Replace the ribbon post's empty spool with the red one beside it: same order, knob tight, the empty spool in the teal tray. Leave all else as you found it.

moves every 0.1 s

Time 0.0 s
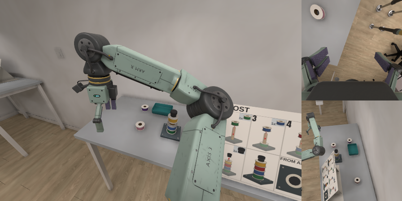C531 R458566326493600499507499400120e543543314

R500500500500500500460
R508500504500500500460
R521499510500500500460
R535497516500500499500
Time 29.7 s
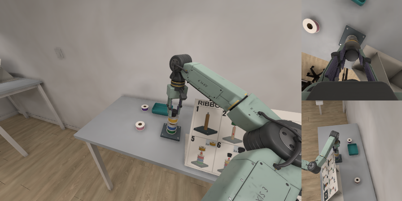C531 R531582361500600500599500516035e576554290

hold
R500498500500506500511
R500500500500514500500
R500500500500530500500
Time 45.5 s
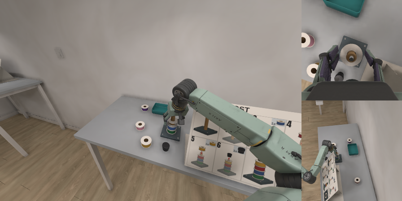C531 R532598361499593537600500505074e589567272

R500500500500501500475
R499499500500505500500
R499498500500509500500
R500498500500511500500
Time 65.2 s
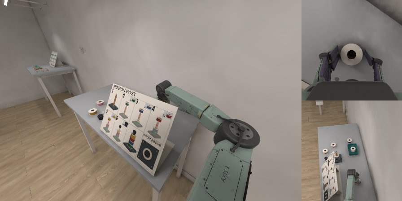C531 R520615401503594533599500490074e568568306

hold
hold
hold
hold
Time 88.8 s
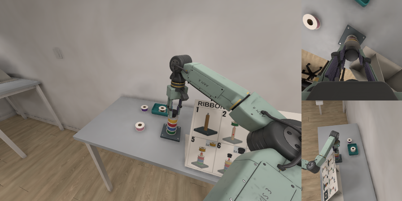C531 R531583360500600500597500524034e576552288

hold
R500502501500523500500
R500502501500546500500
R500502501500556500500e497482490
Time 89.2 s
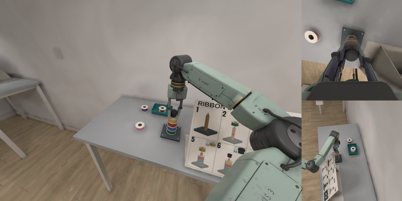C531 R531583360500600500598500481034e576549287

R500502501500555500500
R500502501500557500500
R500502501500556500500e498494496
R501502501500556500500e501504501
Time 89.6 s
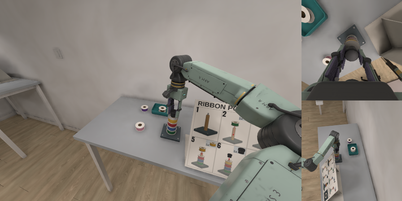C531 R531582360500600500552500414034e574543284

R501502501500557500500e501503501
R501502501500556500500e501501500
R501502501500557500500e500499499
R501502501500556500500e500500500
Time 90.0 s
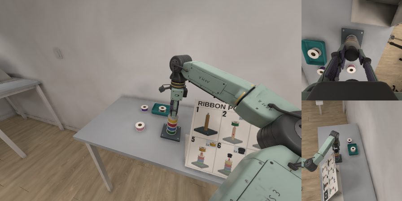C531 R531582360500600500472500404034e574543284

R501502500500556500500e500499499
R501502500500557500500e500500500
R501502500499557500500e500499499
R501502500499556500500e501503501
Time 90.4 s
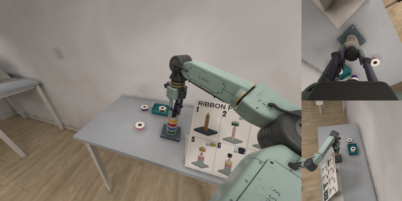C531 R531583360500600500410500456034e574543284

R501502500500556500500e501500499
R501502500500557500500e501502500
R501502499499557500500e500499499
R501502499499557500500e501502500
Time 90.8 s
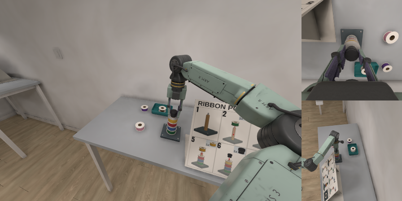C531 R531583360500600500407500537034e574543284

R501502499500556500500e501501499
R500502499500557500500e501502500
R500502499500556501500e501500499
R500502499500556501500e501501500
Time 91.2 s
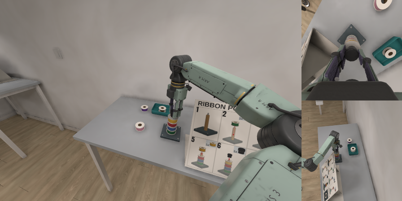C531 R531583360500600500465500594034e574543284

R500502499500553500500
R500502500500533501500
R500502500500513501500
hold
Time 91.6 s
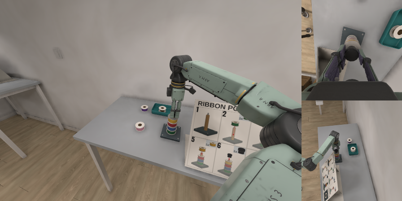C531 R531583360500600500505500600034e573541283

hold
R499501500500494500511
R499501500500486500500
R499500500500470500500e505514506
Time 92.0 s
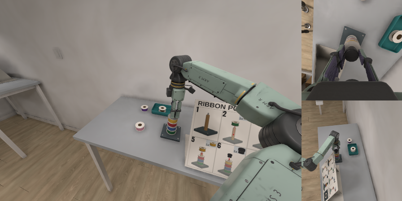C531 R531583360500600500490500599042e574542283

R500499500500454500500
R500500500500447500500
R500501500500445500500
R500500500500445500500
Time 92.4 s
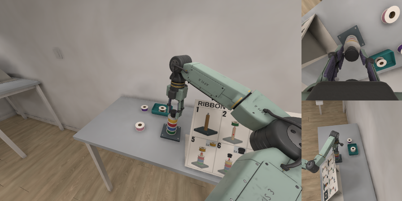C531 R531583360500600500429500571046e576549287

R500500500500445500500e501509505
R500500500500446500500e500503502
R500500500500444500500e500498499
R500500500500445500500e500498499
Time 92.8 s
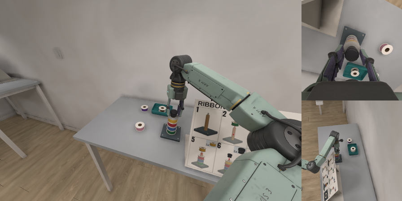C531 R531583360500600500401500486046e576552288

R500500500500446500500e500502501
R500500500500444500500e500500500
R500500500500445500500
R500500500500446500500e500499499
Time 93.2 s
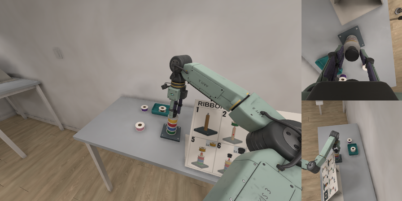C531 R531583360500600500443500418046e576553288

R500501500500445500500e500500500
R500500500500446500500e499496498
R499500500500445500500
R500500500500445500500e500499500
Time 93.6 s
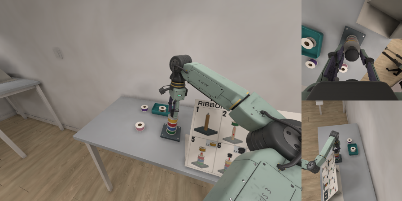C531 R531583360500600500521500402046e576552288

R500500500500444500500e500499499
R500499500500446500500e500501500
R500500500500446500500e500500500
R500500500500446500500
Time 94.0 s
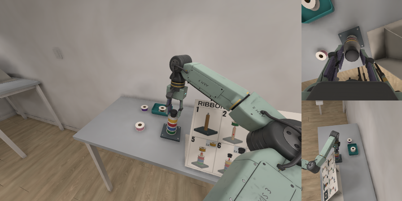C531 R531583360500600500586500449046e576552288

R500500500500448500500e500498498
R500501500500468500500
R501500500500489500500e500495496
R500500500
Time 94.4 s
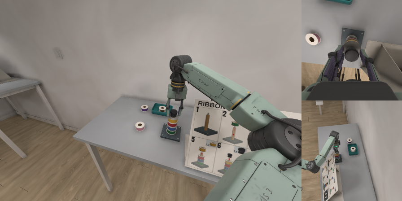C531 R531583360500600500599500485046e576551288

hold
R500500500500501500478
R500500500500506500500
R500500500500514500500
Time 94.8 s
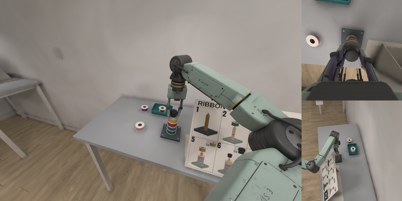C531 R531583360500600500598500479036e576551287

R500500500500530500500
R500500500500546500500
R500500500500554500500
R500500500500556500500
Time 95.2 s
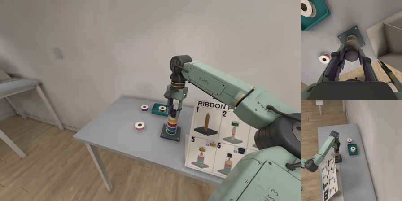C531 R531583360500600500562500422035e575546285

R499500500500555500500e497491496
R499500500500554500500e499497499
R499500500500555500500e500501501
R499500500500555500500e501503502
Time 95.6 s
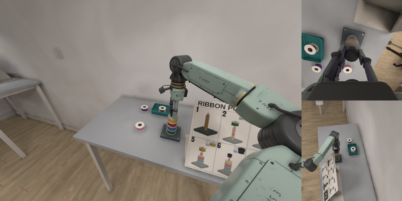C531 R531583360500600500485500401035e574543284

R499500500500555500500e500501501
R499500500500556500500e500501501
R499500500500556500500e499499500
R499500500500556500500e500500501
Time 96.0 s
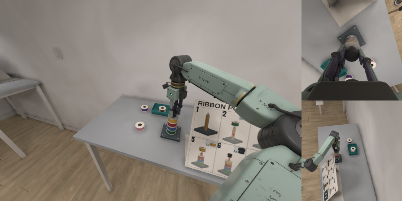C531 R531583360500600500417500444035e574543284

R499501500500555500500e500499500
R499501500500555501500e501503502
R500501500500556501500e499499500
R500501500500554500500e500502501
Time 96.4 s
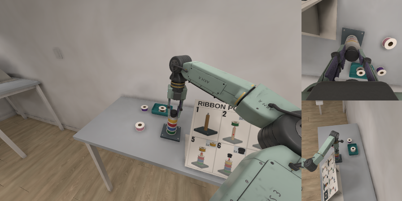C531 R531583360500600500403500523035e574543284

R500501500500555500500e500500500
R500501500500555501500e501502501
R500501500500555501500e499498499
R500501500500552501500e501502501
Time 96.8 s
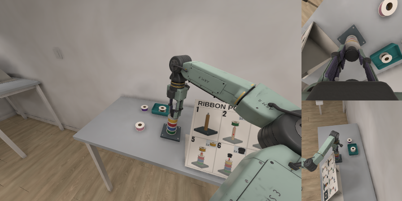C531 R531583360500600500451500587035e574543284

R500501500500532500500e502506503
R500501500500511500500
hold
hold
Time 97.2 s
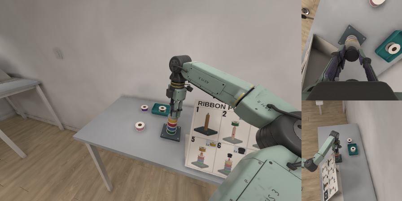C531 R531583360500600500468500595035e574544284

R500500500500494500511
R500500500500486500500
R500500500500469501500
R500500500500453501500
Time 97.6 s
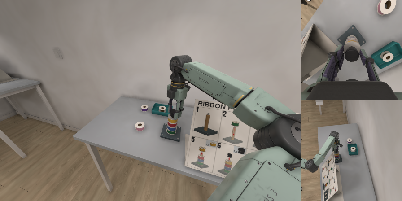C531 R531583360500600500439500579046e575546285

R500500501500446500500
R500500500500445500500
R500500500500446500500e501506503
R500500500501446500500
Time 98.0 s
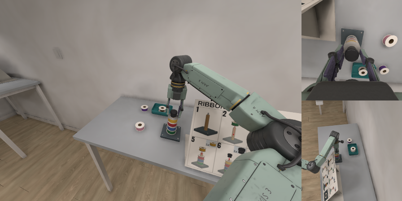C531 R531583360500600500400500509046e576552288

R500500500501444500500e500497498
R500500500500445500500
R500499499500445499500e499498500
R500500500500445500500e500499499
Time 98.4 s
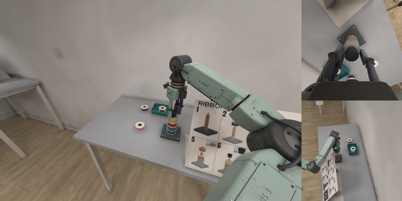C531 R531583360500600500426500433046e576552288

R500500500500444500500e500501501
R500500500500444500500e500499500
R500501500500444500500e500499500
R500500500500446500500e499497499
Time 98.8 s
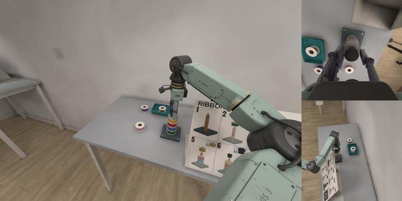C531 R531583360500600500500500400046e576552288

R500500500500444500500
R500500500500445500500e500499499
R500500500500445500500
R500499500500445500500e500499500
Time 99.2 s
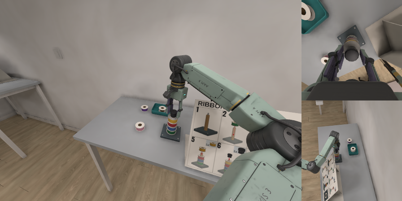C531 R531583360500600500573500432046e576552288

R500501500500444500500e500499500
R500500500500449500500
R500500500500468500500
hold
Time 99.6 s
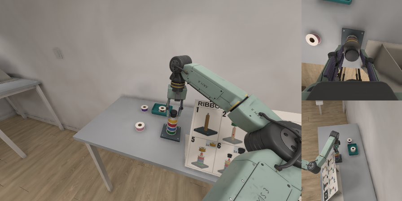C531 R531583360500600500599500485046e576554289

hold
hold
R500500500500506500478
R500500500500514500500
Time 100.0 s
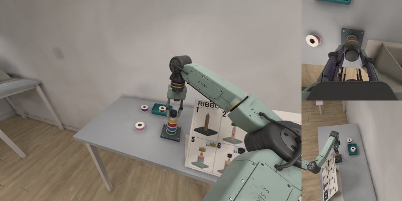C531 R531583360500600500598500479042e576554289

R500500500500530500500
R500500500500546500500
R500500500500553500500
R500500500500555500500e495480490
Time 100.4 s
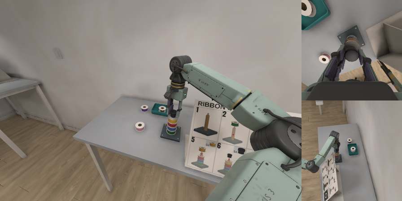C531 R531583360500600500563500422035e576549287

R500500500500556500500
R500500500500555500500e497488494
R500500500500555500500e499495498
R500500500500555500500e500500500
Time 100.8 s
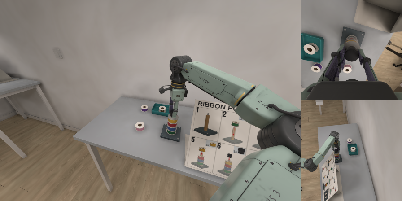C531 R531583360500600500485500401034e574543284

R500500500500555500500e499499500
R500500500500555500500e501503501
R500500500500555500500e500500500
R500500500500556500500e500501501
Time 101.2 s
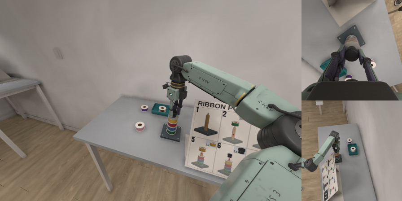C531 R531583360500600500417500444034e574544284

R500500500500556500500e499497499
R500501500500556500500e500501501
R500501500500556500500e499498499
R500501500500555500500e500501501
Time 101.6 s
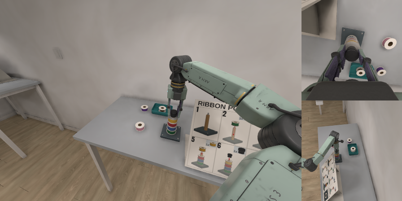C531 R531583360500600500403500523034e574543284

R500501500500555500500e500501501
R500501500500555500500e501503501
R500501500500555500500e500499500
R500501500500552500500e501502501
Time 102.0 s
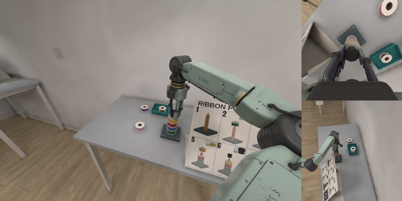C531 R531583360500600500451500587034e574544284

R500501500500532500500
hold
R500501500500502500500
hold
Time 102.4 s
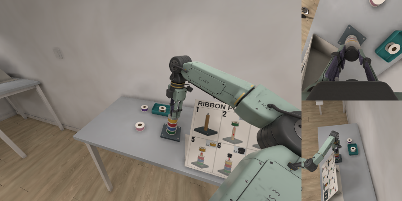C531 R531583360500600500468500595034e574544284

R500501500500499500511
R500500500500494500500
R500499500500486500500
R500499500500470500500
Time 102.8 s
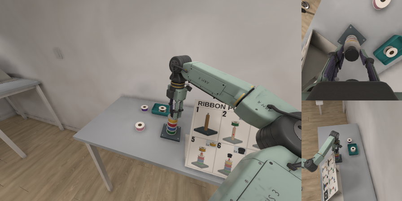C531 R531583360500600500454500589046e575544284

R500500500500454500500
R500500500500446500500
R499500500500444500500
R500500500500444500500e501508505
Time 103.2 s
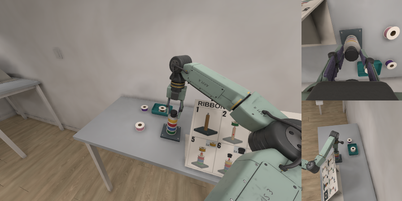C531 R531583360500600500404500529046e576551287

R500501500500446500500
R500500500500444500500e500501501
R500500500500444500500e499498500
R500499500500445499500e499499501
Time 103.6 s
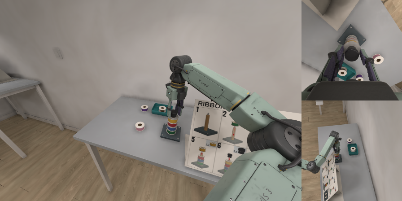C531 R531583360500600500414500449046e576552288

R500500500500445500500e500500500
R500501500500445500500e500500500
R500500499500444500500e500497498
R500500500500444500500
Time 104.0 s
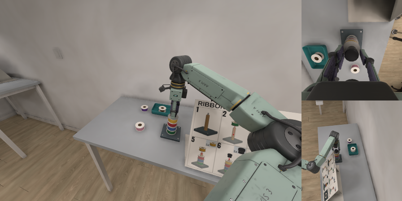C531 R531583360500600500479500402046e576552288

R500500500500445500500e500499499
R500501500500445500500
R500499500500445499500e499499500
R500500500500445500500e499498500
